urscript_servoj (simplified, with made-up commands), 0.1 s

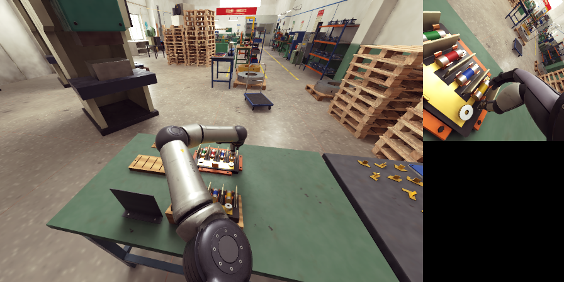R joints 112 46 -88 96 107 -53 -64, 49 -665 933, 0 8 -100, -1 -100 -8, 34, tips 13 17 104, 19 65 106, 7 63 107, -8 33 55. Torso joints 771. Base. Head -80 38. Camera 65 -88 1456, 14 -78 -62, -98 -17 0
servoj([1.9504, 0.8020, -1.5359, 1.6832, 1.8694, -0.9242, -1.1216])
rq_move(147)
set_thumb([0.013, 0.017, 0.104])
set_index([0.019, 0.065, 0.106])
set_middle([0.007, 0.063, 0.107])
set_ring([-0.008, 0.033, 0.055])
set_torso([0.771])
set_base([0.000, 0.000, 0.0000])
set_head([-1.3959, 0.6621])

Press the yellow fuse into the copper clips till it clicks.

servoj([1.9553, 0.7981, -1.5547, 1.6797, 1.8512, -0.9375, -1.1049])
rq_move(152)
set_thumb([0.013, 0.017, 0.105])
set_index([0.020, 0.062, 0.106])
set_middle([0.005, 0.062, 0.106])
set_ring([-0.008, 0.033, 0.056])
set_base([0.000, 0.000, 0.0004])
